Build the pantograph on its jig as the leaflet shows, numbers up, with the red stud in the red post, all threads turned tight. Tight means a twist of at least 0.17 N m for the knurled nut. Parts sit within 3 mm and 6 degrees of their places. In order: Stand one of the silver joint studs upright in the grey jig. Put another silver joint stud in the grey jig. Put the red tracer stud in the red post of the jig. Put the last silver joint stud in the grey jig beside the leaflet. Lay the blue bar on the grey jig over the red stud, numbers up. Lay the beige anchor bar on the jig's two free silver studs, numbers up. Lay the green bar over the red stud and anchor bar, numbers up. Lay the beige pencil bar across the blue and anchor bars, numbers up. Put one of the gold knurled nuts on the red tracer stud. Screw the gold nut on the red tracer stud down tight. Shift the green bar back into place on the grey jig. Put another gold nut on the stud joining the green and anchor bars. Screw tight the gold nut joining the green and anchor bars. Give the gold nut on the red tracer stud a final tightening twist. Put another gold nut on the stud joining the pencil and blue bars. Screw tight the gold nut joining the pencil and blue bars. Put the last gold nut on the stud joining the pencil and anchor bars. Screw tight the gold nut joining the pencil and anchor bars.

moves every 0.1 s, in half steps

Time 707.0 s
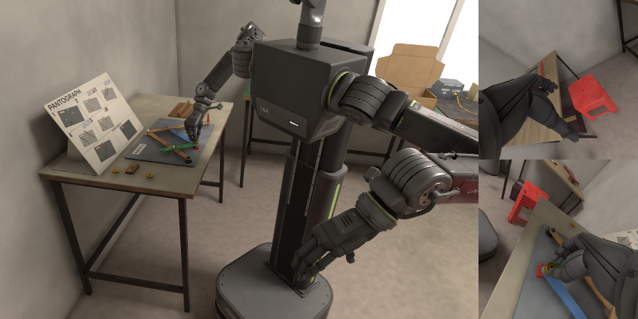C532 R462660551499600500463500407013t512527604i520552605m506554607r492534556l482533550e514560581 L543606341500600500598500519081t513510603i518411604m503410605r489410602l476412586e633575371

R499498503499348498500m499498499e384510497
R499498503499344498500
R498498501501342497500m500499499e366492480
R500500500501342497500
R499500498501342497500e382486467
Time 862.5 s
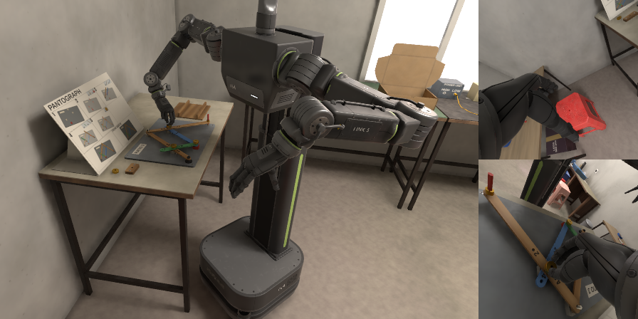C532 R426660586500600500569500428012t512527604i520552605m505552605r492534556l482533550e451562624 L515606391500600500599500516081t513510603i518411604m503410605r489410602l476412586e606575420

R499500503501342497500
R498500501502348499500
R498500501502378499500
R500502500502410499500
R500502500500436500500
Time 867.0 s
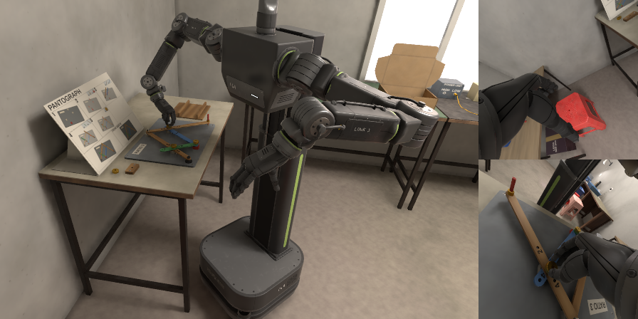C532 R426662586500600501576500436012t511526605i520552606m505550604r492533556l482533550e444560620 L515606391500600500599500516081t513510603i518411604m503410605r489410602l476412586e607574420

R497508504500660500500t502501500m500504503e565472535
R497506506500660500500t503501500m500505503e590484544
R498506508500660500500e616500550
R500504504500662500500t502501500e628512546
R502500504498616501500m501505503
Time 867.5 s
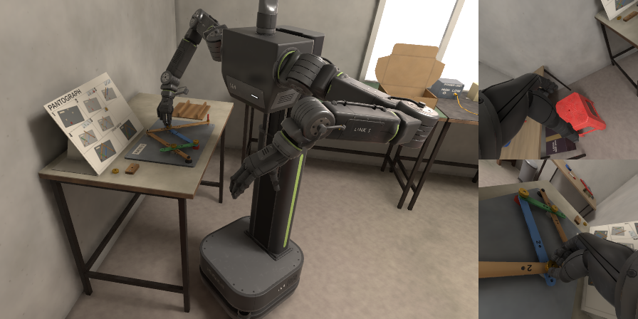C532 R426661586500600502477502403012t513527605i520552606m505551605r492533556l482533550e462556628 L516606391500600500599500516081t513510603i518411604m503410605r489410602l476412586e607574420

R501494502497524499500
R499494503497434499500
R498496501499376498500t499500500
R498498501499354498500t499499500m499500500
R499498503501346497500m499497498
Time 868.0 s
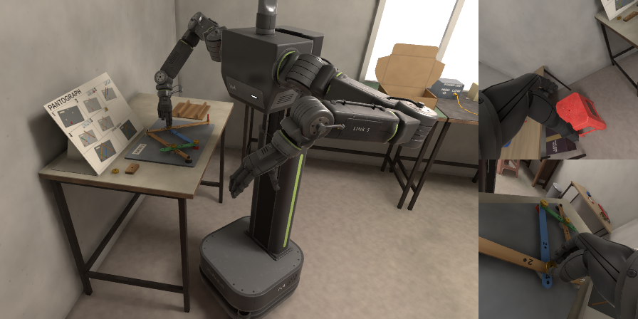C532 R426660586500600500530500405014t513527605i520552606m506555607r492533556l482533550e460559628 L515606391500600500599500516081t513510603i518411604m503410605r489410602l476412586e607575420

R499498503501344497500
R499498503501344497500
R498500501501344497500m500499499
R498500501501342497500m500499500
R498500501501358497500
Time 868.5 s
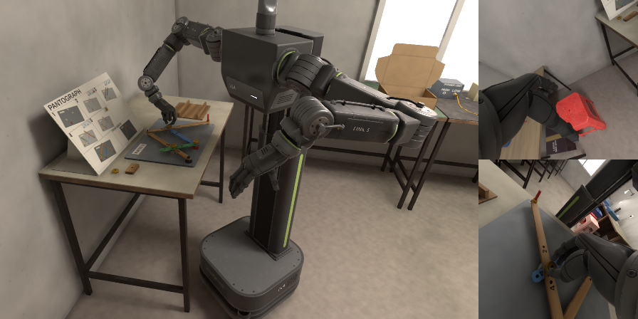C532 R426660586500600500599500484013t513527605i520552606m505552605r492533556l482533550e444564620 L515606391500600500599500516081t513510603i518411604m503410605r489410602l476412586e607574420

R498498501502392499500
R500498500502426499500
R500500500500446500500
R501500502500454500500
R501500502500456500500
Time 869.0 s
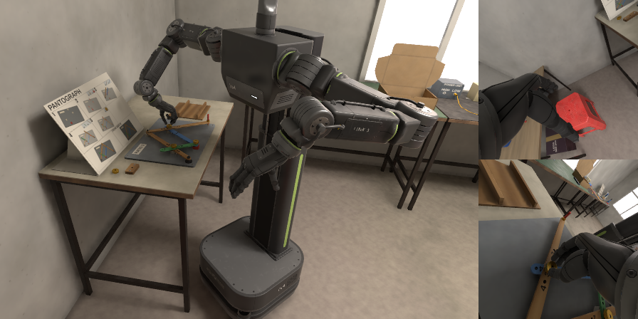C532 R426660586501600500594499535012t513527605i520552606m505552605r492533556l482533550e439566616 L515606391500600500599500516081t513510603i518411604m503410605r489410602l476412586e607574420

R503500501500456500500e485498490
R503500501500460500500 Le497500499
Re487492489 Le502502499
R502500499500486500500
hold
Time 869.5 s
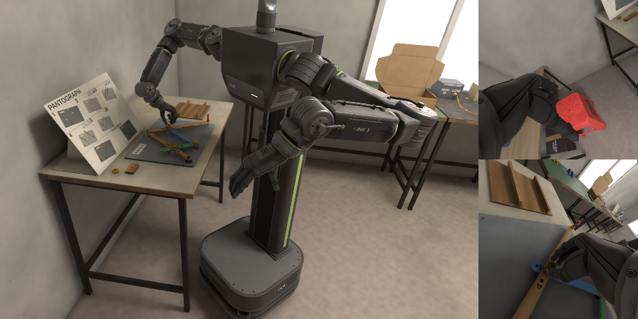C532 R426660586501600500585499553012t513527605i520552606m505552605r492533556l482533550e437566614 L515606391500600500599500516081t513510603i518411604m503410605r489410602l476412586e606574420

hold
hold
hold
R501506502500550500500
R501514502501600502500
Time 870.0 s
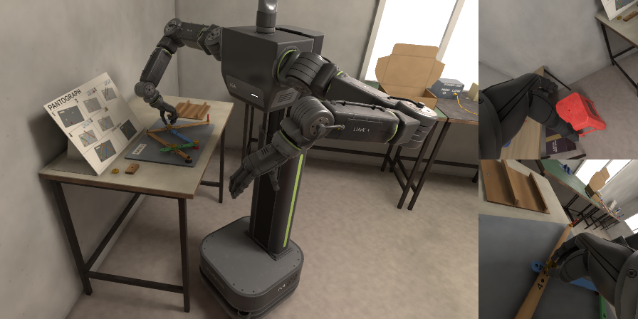C532 R426661586501600500591499542012t513527605i520552606m505552605r492533556l482533550e436565614 L515606391500600500599500516081t513510603i518411604m503410605r489410602l476412586e606574420

R501514502501638502500
R500510500501652502500
R498508501501656502500
R496508502501658502500t500501500m500502501
R496506502501658502500m500503502
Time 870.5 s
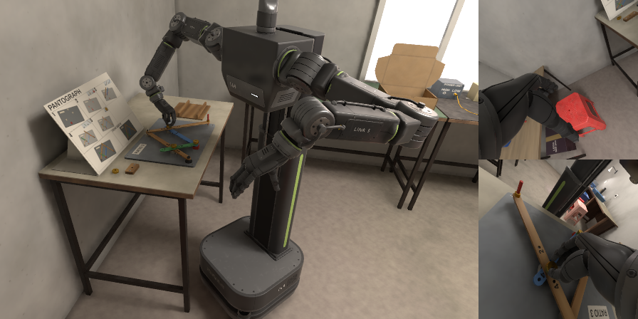C532 R427662586501600501581500442012t512526604i520552606m505550604r492533556l482533550e442560618 L515606391500600500599500516081t513510603i518411604m503410605r489410602l476412586e606574420

R496508505501658502500e557464533
R497506506501658502500m500503502e578478542
R498506508501658502500t501501500m500504502e612498555
R501504506501660502500i500499499e633514555
R504502503498644501500m500503503e628516546
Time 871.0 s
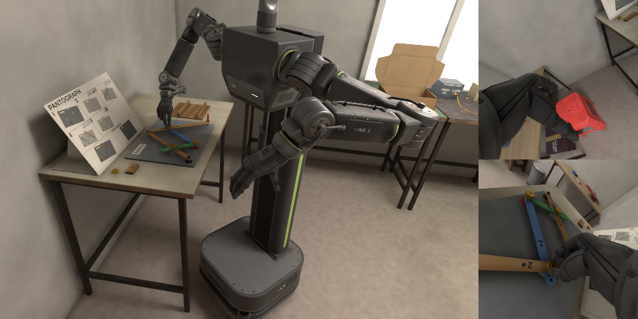C532 R426661586501600503484503401012t513528604i520553606m505552604r492533556l482533550e458555627 L516606391500600500599500516081t513510603i518411604m503410605r489410602l476412586e606574420

R504498498496560500500
R502494499496464500500t500499500
R497496499497392499500
R497496499499358498500
R498498501499348498500m500500499
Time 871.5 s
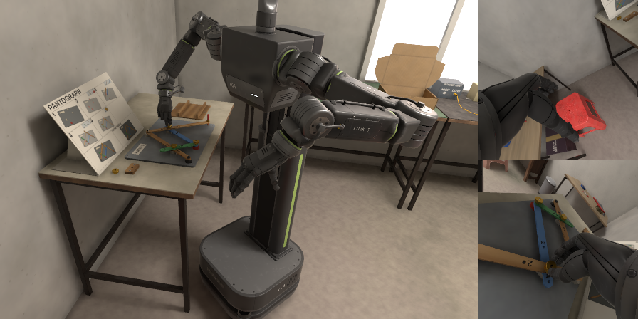C532 R426661586500600501510501401013t513527604i520551605m505554607r492533556l482533550e462559628 L515606391500600500599500516081t513510603i518411604m503410605r489410602l476412586e606574420

R501498502499344498500m500498498
R501498502499342498500
R501500502501342497500
R501500502501342497500m500499500
R500500500502342499500
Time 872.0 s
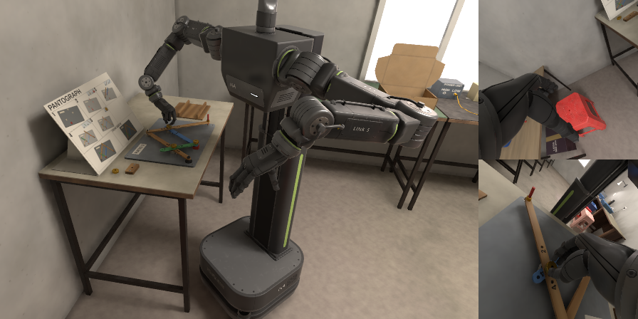C532 R426661586500600500597500475012t513527604i520551605m505552605r492533556l482533550e444563620 L515606391500600500599500516081t513510603i518411604m503410605r489410602l476412586e606574420

R500504500502346499500
R500508500502356499500
R500510500502430499500
R500510500502522499500
R500510500500598500500
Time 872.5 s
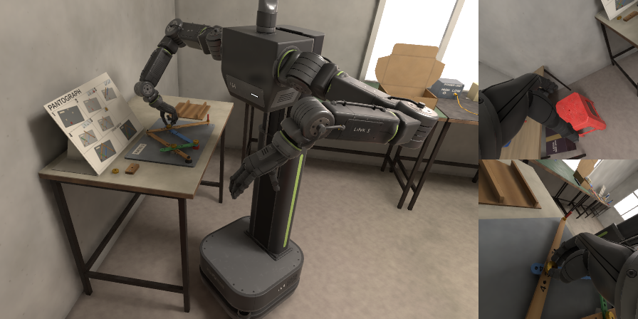C532 R426662586501600501596499526012t512526604i520551605m505551604r492533556l482533550e437566615 L515606391500600500599500516081t513510603i518411604m503410605r489410602l476412586e606574420

R498508501501638502500m500501501
R498508501501652502500t500501500
R496508502501658502500m500502501
R497508504501658502500e563476541
R497508504501660502500m500503502e576478543
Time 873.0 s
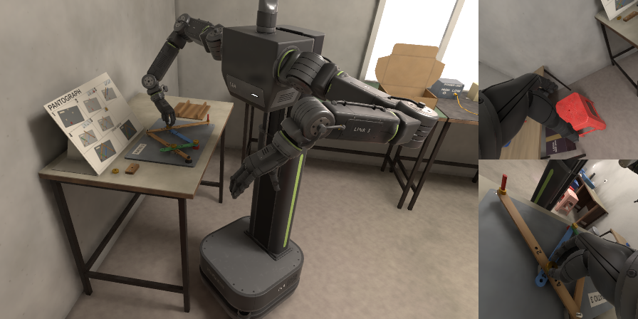C532 R426662586500600501578500437012t512527604i520551605m505551604r492533556l482533550e446561621 L515606391500600500599500516081t513510603i518411604m503410605r489410602l476412586e606574420

R497508504501660502500t501501500e587478543
R498506505500660500500e595484541
R500504504498660501500m500503503e608494539
R500502504498652501500
R502498504498580501500m500504503
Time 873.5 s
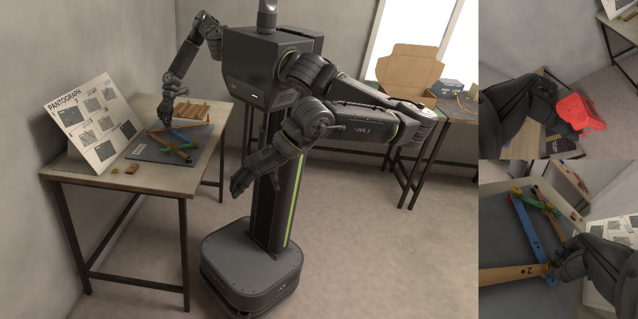C532 R426662586501600501478501402011t513527604i520551605m505550604r492533556l482533550e465557629 L515606391500600500599500516081t513510603i518411604m503410605r489410602l476412586e606575420

R502494504498482501500
R501494502500404500500
R498496501499362498500
R498498501499348498500
R498498501499344498500m500498499
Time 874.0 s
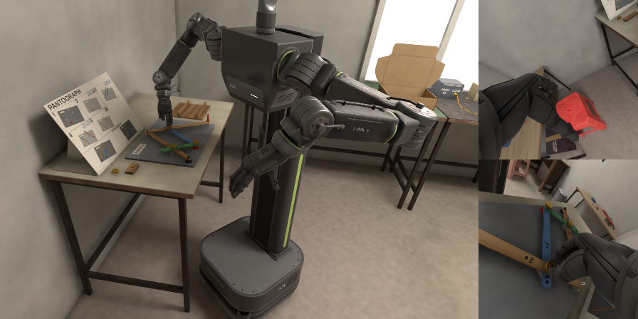C532 R426661586500600500538500408013t513527604i520551605m505554607r492533556l482533550e459560628 L515606391500600500599500516081t513510603i518411604m503410605r489410602l476412586e606575420

R501498502501342497500
R501498502501342497500
R500500500501342497500m500499499
R500500500501342497500
R498504501502342499500
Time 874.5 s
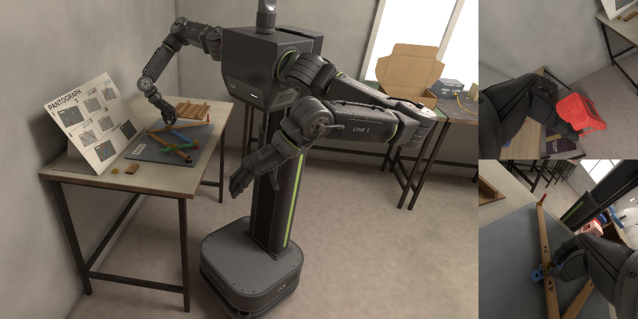C532 R426661586500600500600500493011t513527604i520551605m505552605r492533556l482533550e443564619 L515606391500600500599500516081t513510603i518411604m503410605r489410602l476412586e606575420

R498508501502348499500
R499510498502422499500
R501510497502518499500
R500510500501598502500
R501508502501638502500
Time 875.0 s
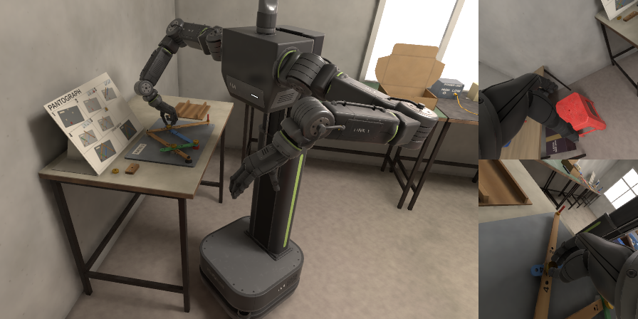C532 R426662586501600501598499518011t513527604i520551605m505551604r492533556l482533550e438566616 L515606391500600500599500516081t513510603i518411604m503410605r489410602l476412586e606575420

R499508503501652502500t499500500
R498508501501656502500m500501502
R496508502501658502500m500502502e562474539
R496508502501660502500e576478543
R497508504499660503500e587480543
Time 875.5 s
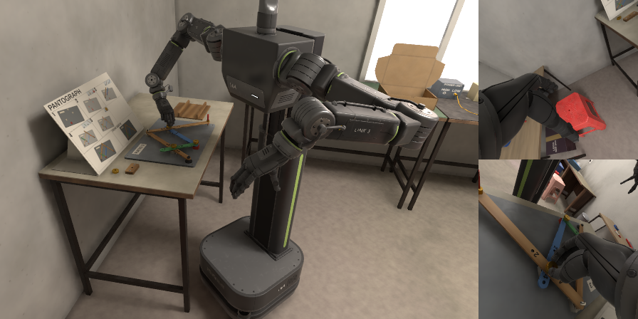C532 R426662586500600501553501415011t513527604i520551605m505551604r492533556l482533550e449560623 L516606391500600500599500516081t513510603i518411604m503410605r489410602l476412586e606575420

R497508504498660501500m500502502e595482541
R498506505500660500500m500503503e605490538
R498502505500654500500
R500498504500580500500
R499494503498484501500m500503503
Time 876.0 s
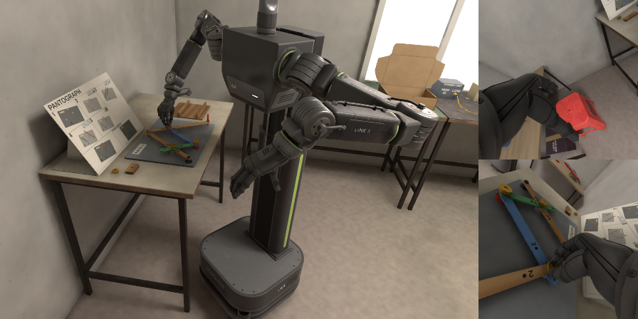C532 R426661586501600501467501406012t512527604i520551605m505552606r492533556l482533550e467557630 L516606391500600500599500516081t513510603i518411604m503410605r489410602l476412586e606575420

R499494503498404501500
R498496501499364498500
R498498501499348498500
R501498502499344498500m500499498
R501498502499342498500m500498498
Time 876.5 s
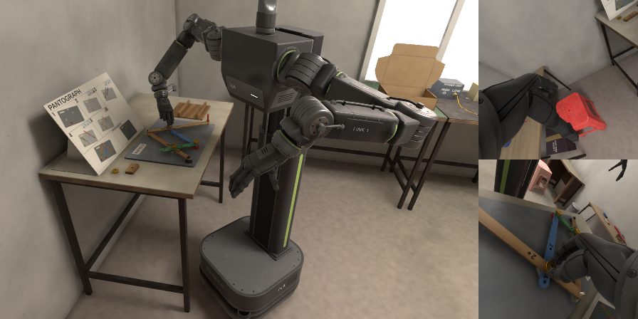C532 R426661586500600500557500418012t512527604i520551605m505553606r492533556l482533550e455561626 L515606391500600500599500516081t513510603i518411604m503410605r489410602l476412586e606575420

R501500502501342497500
R500500500501342497500
R498500501501344497500
R498500501502372499500
R498500501502408499500
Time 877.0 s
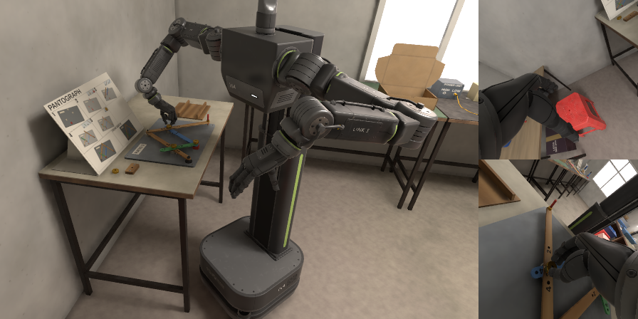C532 R426661586500600500600500500012t512527604i520551605m505552605r492533556l482533550e441565618 L515606391500600500599500516081t513510603i518411604m503410605r489410602l476412586e606575420

R500500500502438499500
R502498499500454500500
R502498499500460500500
R503500501500460500500
R503500501500462500500
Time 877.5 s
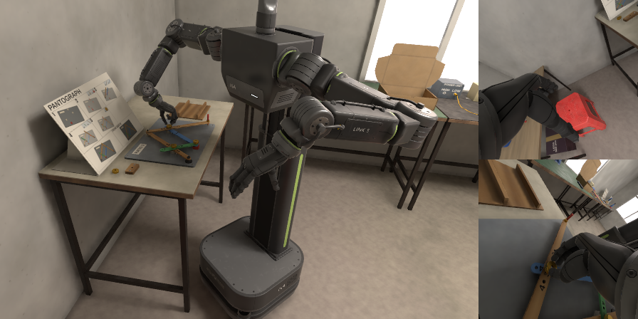C532 R426661586501600500592499539012t512527604i520551605m505552605r492533556l482533550e438566615 L515606391500600500599500516081t513510603i518411604m503410605r489410602l476412586e606575420

R501500502500462500500e488498491
R500498500500470500500
hold
R503500501
R503500501
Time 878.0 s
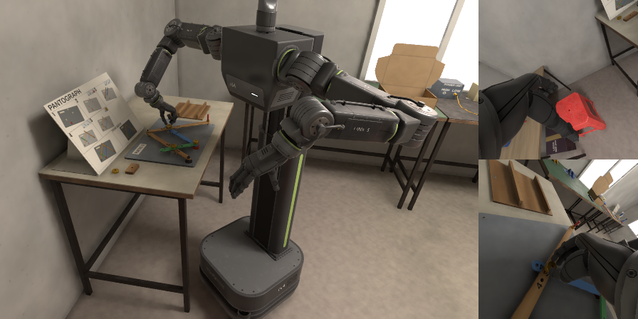C532 R426661586501600500584499553012t512527604i520551605m505552605r492533556l482533550e437566614 L515606391500600500599500516081t513510603i518411604m503410605r489410602l476412586e607574420

hold
hold
R503508501500550500500
R503514501500600500500
R501514502500638500500
R498510501501652502500
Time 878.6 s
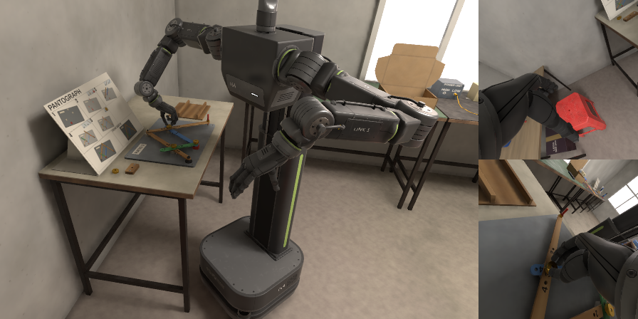C532 R426662586501600500599499514011t512527604i520551605m505551604r492533556l482533550e438565615 L515606391500600500599500516081t513510603i518411604m503410605r489410602l476412586e606574420

R498508501501656502500t501500500
R496508502501658502500e553476539
R496508502500658500500t502501500m500502501e566476541
R497508504500658500500m500502502e572476540
R497506504500658500500m500503502
